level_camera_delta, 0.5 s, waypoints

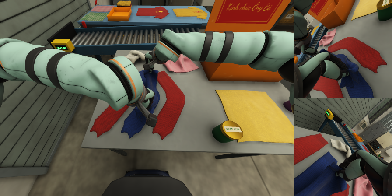R 11 315 387, -4 99 10, -40 -11 91, 0, tips 14 27 105, 18 39 105, 4 36 104. L -6 315 169, -8 99 -13, -51 -16 -85, 0, tips 14 -34 104, 18 -46 105, 4 -42 106. Base. Head 0 36. Camera 402, 0 82 57, 100 0 0

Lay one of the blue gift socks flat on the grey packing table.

R503522500510500504500t504541477i495474483m501488492 L503522500489500506500t505462474i497525485m501515490 B500500500
